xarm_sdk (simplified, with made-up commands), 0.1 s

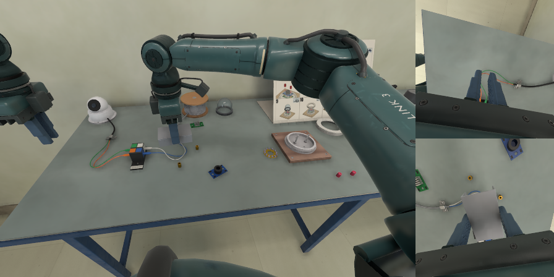R 504 -21 102, 3 -1 -100, -100 2 -3, 52. L 530 291 128, -1 1 -100, 99 -11 -1, 14. Base. Head -14 40. Camera 112 -21 399, 74 -19 -64, -24 -97 0
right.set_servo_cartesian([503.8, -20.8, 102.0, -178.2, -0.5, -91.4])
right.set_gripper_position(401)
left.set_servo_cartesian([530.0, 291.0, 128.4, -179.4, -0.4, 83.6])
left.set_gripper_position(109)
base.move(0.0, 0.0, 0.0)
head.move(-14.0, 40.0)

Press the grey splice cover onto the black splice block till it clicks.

right.set_servo_cartesian([515.5, 36.9, 102.0, -175.6, 0.0, -94.0])
right.set_gripper_position(325)
left.set_servo_cartesian([530.0, 291.0, 128.7, -179.4, -0.3, 83.6])
head.move(-13.8, 39.9)
